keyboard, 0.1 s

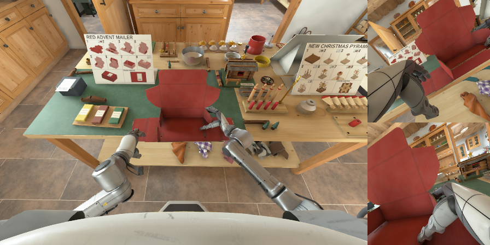R 108 632 477, -84 46 29, 18 -27 95, 94, tips 10 -3 135, 25 108 136, 6 107 135, -12 103 132. L -202 610 305, 9 93 36, 1 36 -93, 79, tips 11 -4 134, 25 -99 135, 6 -99 135, -11 -100 132. Base. Head 0 54. Camera 1428, 0 81 58, 100 0 0

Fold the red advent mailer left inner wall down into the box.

R> z2 L> a11 f18 s2
